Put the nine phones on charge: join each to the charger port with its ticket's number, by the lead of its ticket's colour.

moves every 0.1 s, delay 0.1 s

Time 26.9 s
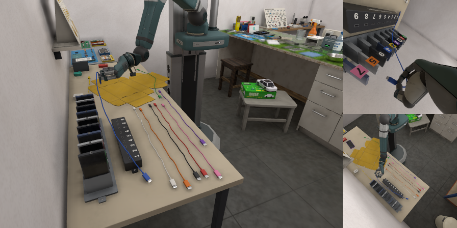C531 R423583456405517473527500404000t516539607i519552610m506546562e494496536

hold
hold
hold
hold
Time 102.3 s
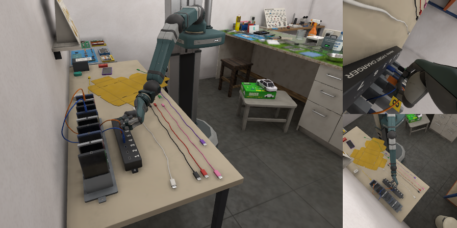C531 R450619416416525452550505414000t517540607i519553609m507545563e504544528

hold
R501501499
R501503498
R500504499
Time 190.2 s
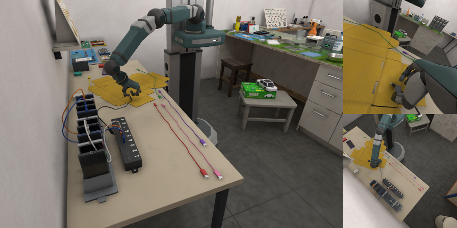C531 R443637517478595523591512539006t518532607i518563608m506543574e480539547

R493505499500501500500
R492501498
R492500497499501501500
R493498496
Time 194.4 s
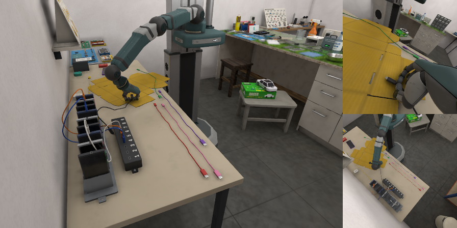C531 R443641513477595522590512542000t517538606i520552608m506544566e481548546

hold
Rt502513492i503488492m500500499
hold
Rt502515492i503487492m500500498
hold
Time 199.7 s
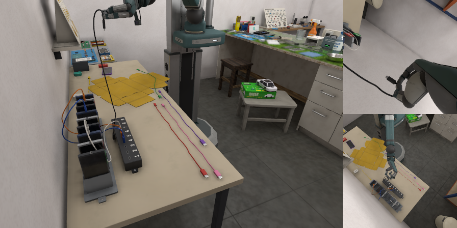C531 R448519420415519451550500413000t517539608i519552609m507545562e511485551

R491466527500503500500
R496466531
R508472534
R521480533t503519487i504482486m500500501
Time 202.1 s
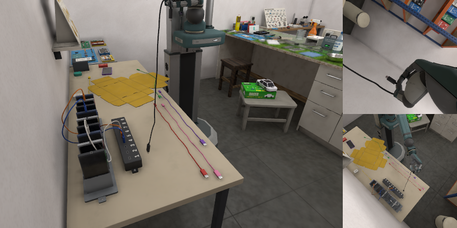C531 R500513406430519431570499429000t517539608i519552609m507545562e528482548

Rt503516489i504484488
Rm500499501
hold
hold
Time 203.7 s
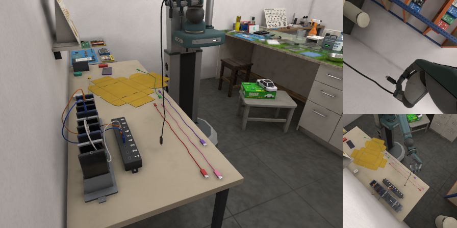C531 R500513406430519431570499429000t517539608i519552609m507545561e528482548

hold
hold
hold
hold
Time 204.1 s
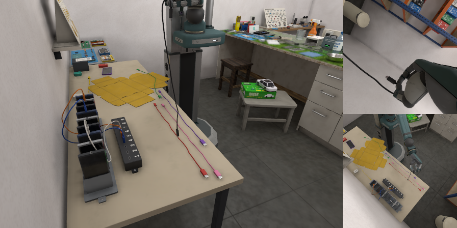C531 R500513406430519431570499429000t517539608i519552609m507545561e528482548

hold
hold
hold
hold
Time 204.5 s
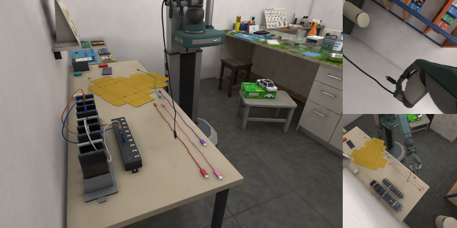C531 R500513406430519431570499429000t517539608i519552609m507545561e528482548

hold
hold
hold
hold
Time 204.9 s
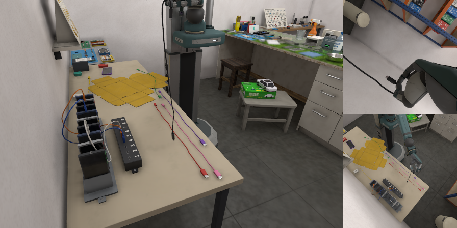C531 R500513406430519431570499429000t517539608i519552609m507545561e528482548

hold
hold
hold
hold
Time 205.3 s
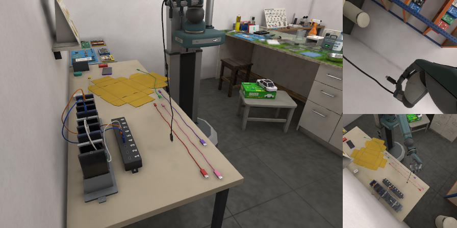C531 R500513406430519431570499429000t517539608i519552609m507545561e528482548

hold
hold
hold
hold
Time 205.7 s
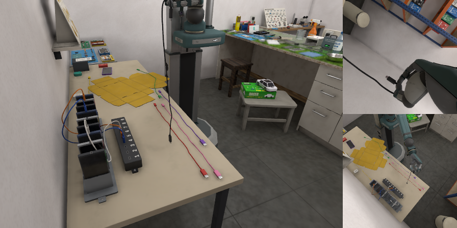C531 R500513406430519431570499429000t517539608i519552609m507545561e528482548

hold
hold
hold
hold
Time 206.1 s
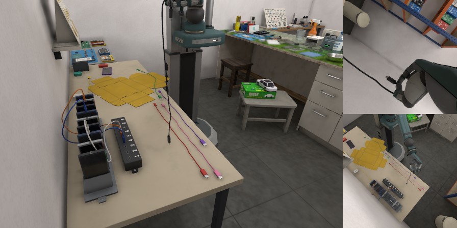C531 R500513406430519431570499429000t517539608i519552609m507545561e528482548

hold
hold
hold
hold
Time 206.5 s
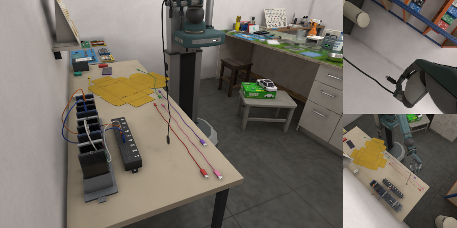C531 R500513406430519431570499429000t517539608i519552609m507545561e528482548

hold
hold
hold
R496515500
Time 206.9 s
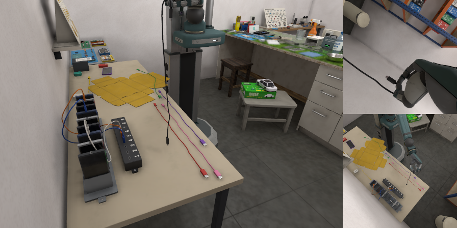C531 R500513406430519431570499429000t517539608i519552609m507545561e528482548

R491532502500501500500
R487544510500502500500
R485548519500502501500
R484546529502503501500t503518488i504483487m500500501
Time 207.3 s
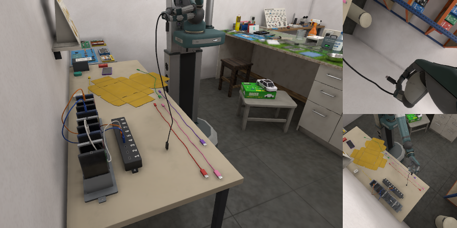C531 R496527409429519433569499427000t517539608i519552609m507545561e526484547

R483543534506503502500t504520485i505481484
R482539538512502504500t504523482i505478481
R480535541517502505500t505525480i506476479
R480534542520501505500t506528477i507475476
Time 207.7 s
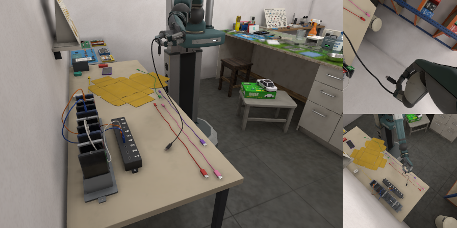C531 R489545424425523438566512426000t517539608i519552609m507545562e523479552

R480533543523500506500t506530474i507473473
R479532543524499505500
R479531543524499504500
R479532543524498503500
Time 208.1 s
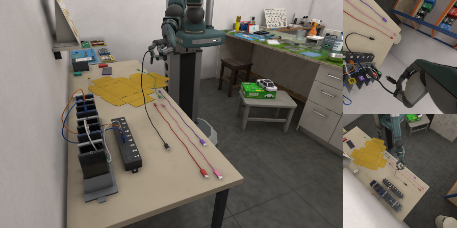C531 R481558441423534445564537433000t517539608i519552609m507545562e522476557

R478532543525497503500
R478531543524497501500
R479532543524497500500
R479533542525496499500
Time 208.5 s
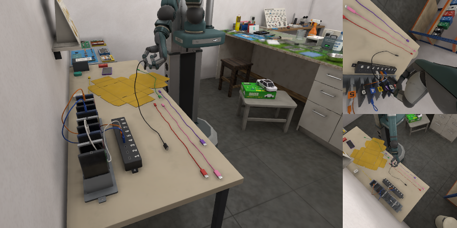C531 R471574462424549458564562456000t517539608i519552609m507545562e517475559

R479533542525495497500
R478533541525494495500
R478534541526493494500
R479535540526492491500
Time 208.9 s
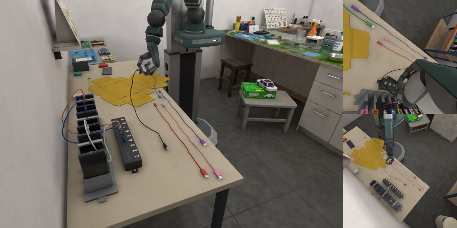C531 R463589480429565472570570487000t517539608i519552609m507545562e509480557

R480535539525491489500
R480535538525491487500
R480536537524491484500
R480536536522492482500
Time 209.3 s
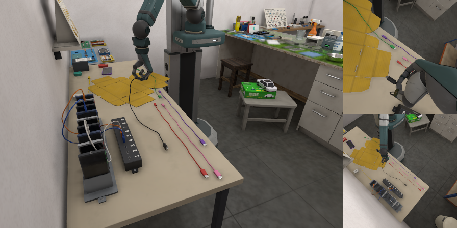C531 R456603496442581489579559518000t517539608i519552609m507545562e501489552

R480536536520492481500
R482537535518493479500
R484537532515495480500
R489536522510497485500
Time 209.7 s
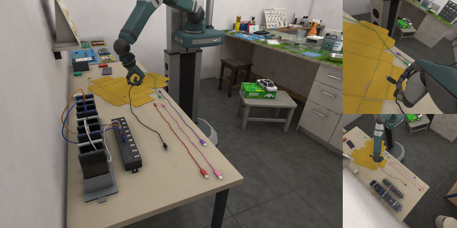C531 R447621514471595513588521543000t517539608i519552609m507545562e483518548

R494534513506498491500t506528475i507473474
R499530505503499496500t505526478i506475477
R501526500501500499500t504523482i505478481m500501499
R501521499t504519486i505481485m500501498
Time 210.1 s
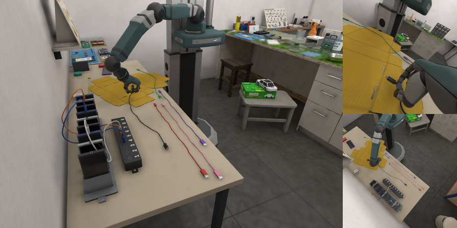C531 R444634520483596520589506546000t517539608i519552610m507545562e479533548

R501517499t503516489i504484488
R500510499m500499500
hold
Rt503518488i504483487m500499502
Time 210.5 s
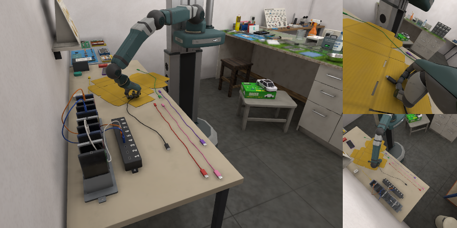C531 R445641520483596520589506546000t517539608i519552609m507545561e479540548

Rm500500501
Rt503516489i504484488
R501500501t502511493i502490492m500500502
R502498502t501501497i500501496m500499504
R502485501501500499500t501494499i499509499m500499507
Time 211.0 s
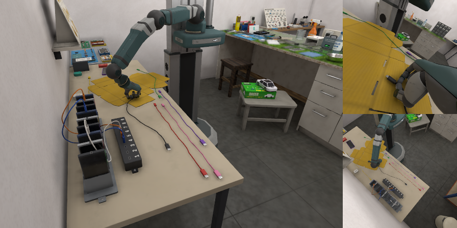C531 R445641520482596520589507546000t517539608i519552609m507545562e479540548

R502471499t500492500i498510499m500500506
R502469497500499500500t500492500i499509500m500500505
R503474495t500496500i500504500
R502485497t500499500i500501500m500500502
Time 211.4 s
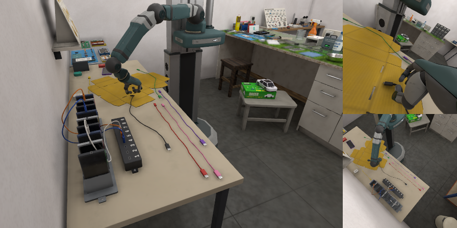C531 R446632519483596520588506547005t518533607i518562607m507544570e480531548

Rm499500504
Ri500499500
Rm500500502
R500500500499500501500m500500501
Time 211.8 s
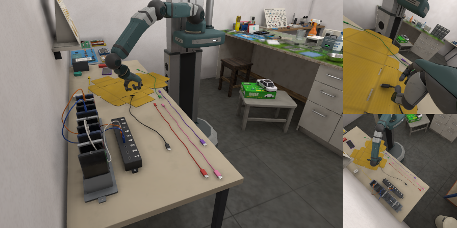C531 R446628519483596520588506547007t518532607i518563607m506544574e481528547

R501502502495498502500
R502505504491496504500
R502508507487494507500
R502509508484493509500
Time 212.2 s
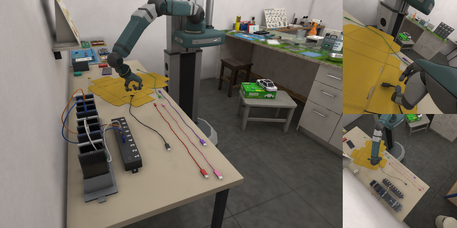C531 R446629519479597513586512549006t518532607i518562607m506544574e481522548

R502510508485492509500
R502510507487493508500
R499511503492496505500
R496512500497498502500
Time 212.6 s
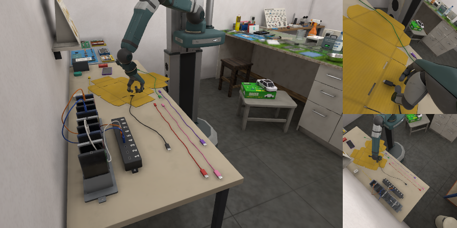C531 R447634521467594489578533553006t518532607i518562607m506544574e483509552

R496511499
R497507499
hold
hold
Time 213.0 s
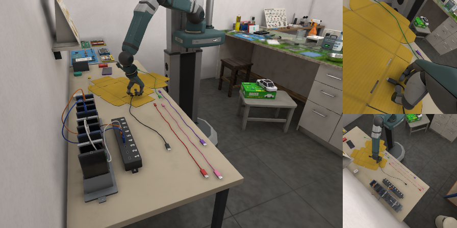C531 R445638521466593486577536553006t518532607i518562607m506544574e482511552

hold
hold
R501500501t500505500i500495501
hold
R500500500i500495500
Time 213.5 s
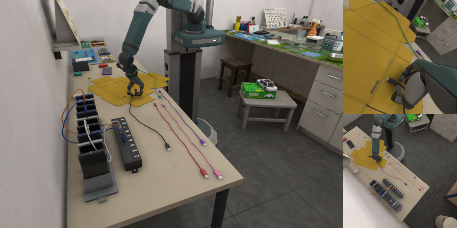C531 R445638521466593486577536553002t518535607i518559608m506544574e482511552

Ri501494500
Ri501494500
Rt500501500
Rt500503497i501494496m500500499
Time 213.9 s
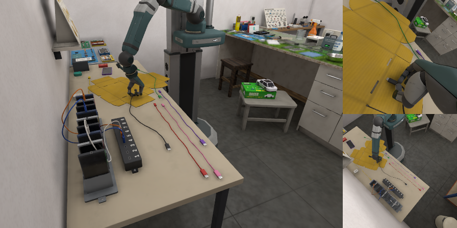C531 R445638521466593486577536553000t518537607i519554609m506544574e482511552

Rt502516490i503485489m500500497
Rt504525481i506477479
Rt505528478i507475477m500500497
Rm500500497
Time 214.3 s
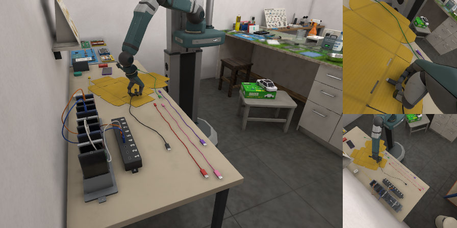C531 R445638521466593486577536553000t518537606i519552608m506544571e482511552

Rt505528478m500500497
R500499500i507474476m500500497
Rt505528477m500500497
Rt505529476i507473474m500500497
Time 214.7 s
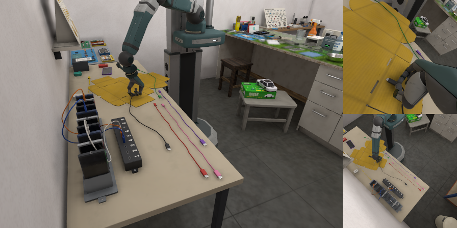C531 R445638521466593486577536553000t518538607i519552609m506544568e482511552

hold
Rm500500497
hold
R500499500
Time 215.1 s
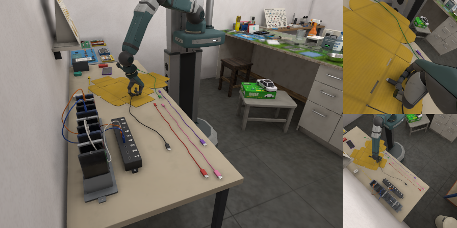C531 R445638521466593486577536553000t517538607i519553609m506544564e482511552

R500498500t505529475m500501498
R500497500
R500495500
R500490500
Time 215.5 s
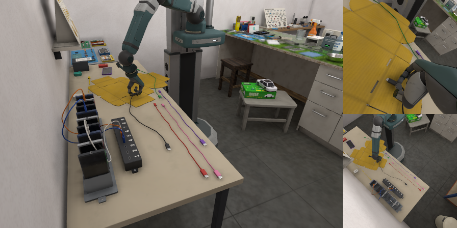C531 R445637521466593486577536553000t517538607i519553609m506545562e482510552

R500486500500501501500
R501483497497504504500
R501482492494508509500
R501478487491512512500
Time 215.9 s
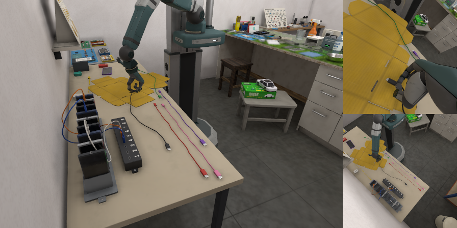C531 R445630519459590484577544546000t517538607i519553609m506545562e485503554

R501476485489515513500
R500475483488517513500
R499475480486517512500
R499475476485516511500
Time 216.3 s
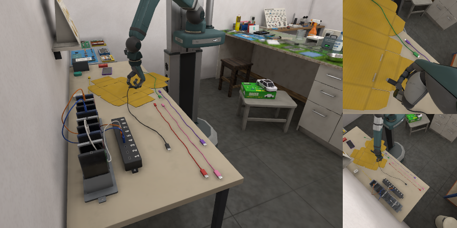C531 R445620513441579481576562522000t517538607i519553609m506545562e490494556

R499476474484515510500
R498478471483515508500
R498479469482515507500
R498480466481515506500
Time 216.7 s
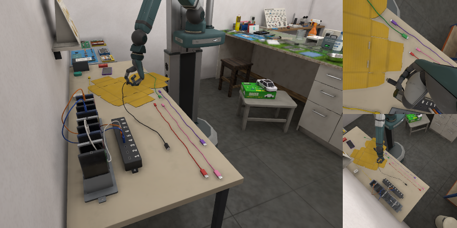C531 R443608499425563479566573484000t517538607i519553609m506545562e497486558

R498480464480514505500
R498481463479514504500
R497482462478513502500
R497482462478512501500
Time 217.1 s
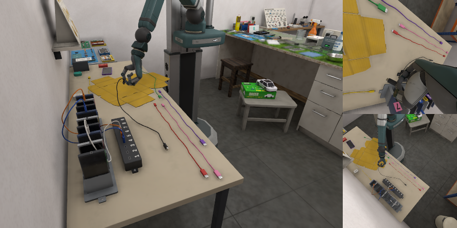C531 R442601486419554478557567452000t517538607i519553609m506545562e500485557

R498482462478511500500
R498482463478510499500
R497481463477510498500
R497482463477509497500
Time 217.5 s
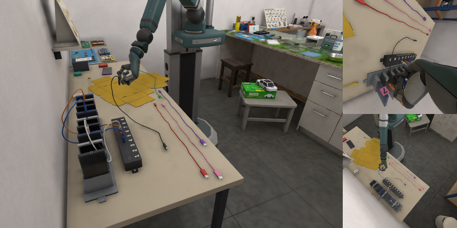C531 R440592470415548476547546425000t517538607i519553609m506545562e501487554

R497482464477508497500
R497483466478507496500
R498485470479505496500
R499488476483504497500
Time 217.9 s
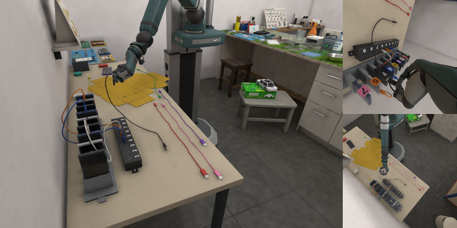C531 R438585455415545471539515409000t517538607i519553609m506545562e501491550

R500492483488502498500
R500495490494501499500
hold
hold
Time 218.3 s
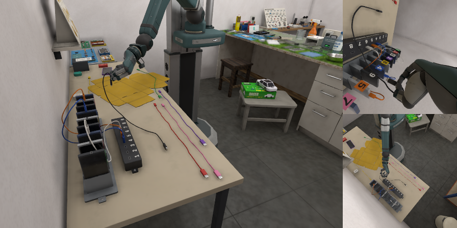C531 R438582448416543467536500407000t517538607i519553609m506545562e501495547

hold
R488503490501501499500
R475507479503502498500
R466511472504502497500
R463512469505502497500
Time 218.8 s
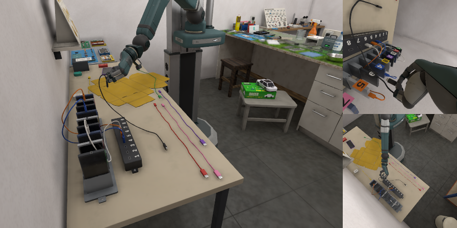C531 R433583444416545469535502406000t517538607i519553609m506545562e499500545

R466513471504502498500
R471514476502502499500
R480513483
R487509489
